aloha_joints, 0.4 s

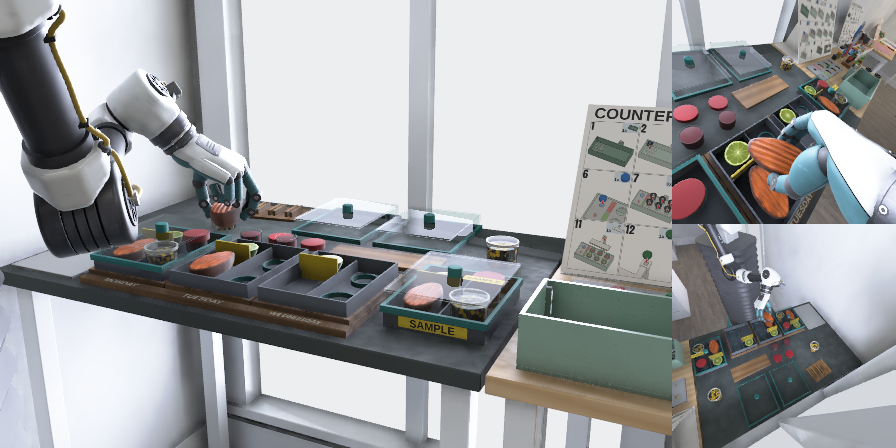R joints 22 9 83 -31 -99 102, 482 -415 127, 25 -7 -97, -28 -96 0, 41, tips 15 18 125, 24 74 126, 6 74 125, -10 41 64, -22 39 58. Torso joints 392. Base. Camera -672 -333 439, 94 -21 -28, -22 -97 -2
[0.378, 0.165, 1.454, -0.541, -1.719, 1.780, 0.43, 0.015, 0.018, 0.125, 0.024, 0.074, 0.126, 0.006, 0.074, 0.125, -0.010, 0.041, 0.064, -0.022, 0.039, 0.058, 0.392, 0.000, 0.000, 0.000]

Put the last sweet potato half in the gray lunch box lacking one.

[0.379, 0.164, 1.454, -0.543, -1.720, 1.780, 0.28, 0.015, 0.021, 0.124, 0.024, 0.073, 0.125, 0.006, 0.073, 0.125, -0.010, 0.041, 0.064, -0.021, 0.039, 0.057, 0.392, 0.001, 0.001, -0.156]
